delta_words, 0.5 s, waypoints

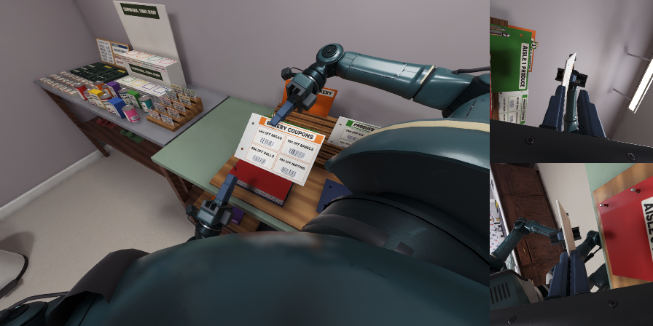R 85 276 394, -66 58 -47, 31 78 54, 2. L -36 378 271, 42 -50 76, -24 -87 -43, 18. Base. Head -35 49. Camera 515, 0 75 66, 100 0 0

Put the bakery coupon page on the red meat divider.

R left 44 down 24 near 12 tipnear 7 tipleft 5 close 2 L right 10 up 13 away 18 B500500500
